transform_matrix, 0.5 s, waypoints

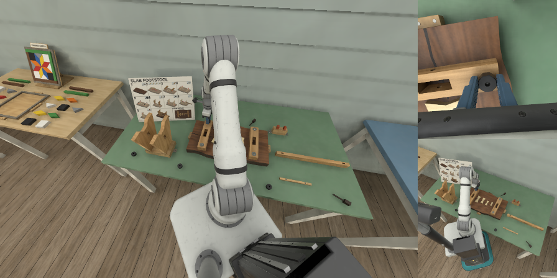R 569 -179 89, 1 0 -100, 73 -68 1, 29. Base. Camera -11 117 777, 52 -27 -81, -46 -89 0
matrix: 0.679 0.734 0.008 0.569 0.734 -0.679 0.000 -0.179 0.005 0.006 -1.000 0.089; gripper: 0.029
base: 0.000 0.000 0.000

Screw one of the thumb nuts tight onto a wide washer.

matrix: 0.992 -0.125 0.014 0.569 -0.125 -0.992 0.000 -0.180 0.014 -0.001 -1.000 0.089; gripper: 0.000
